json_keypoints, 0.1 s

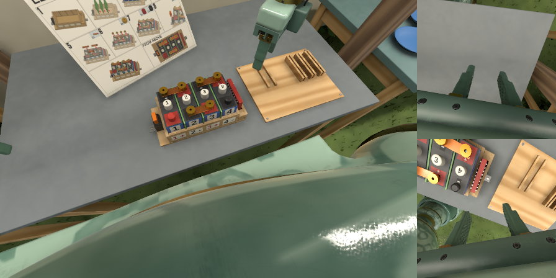R 383 -256 215, 1 0 -100, 60 -80 0, 57. L 373 368 174, 0 0 -100, 13 99 0, 42. Base. Head -20 68. Camera 118 -20 497, 36 -13 -92, -34 -94 0
{"right": {"points": [382.0, -256.2, 335.1, 359.6, -225.4, 215.0, 405.7, -286.9, 215.3]}, "left": {"points": [372.5, 368.1, 294.2, 376.8, 399.1, 174.3, 368.4, 337.3, 174.2]}, "base": [0.0, 0.0, 0.000], "head": [-0.350, 1.179]}

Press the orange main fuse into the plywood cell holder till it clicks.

{"right": {"points": [376.8, -311.8, 327.1, 359.0, -278.3, 207.0, 393.9, -346.7, 207.3]}, "left": {"points": [372.6, 367.9, 294.2, 376.9, 399.1, 174.3, 368.5, 337.3, 174.2]}, "head": [-0.348, 1.179]}
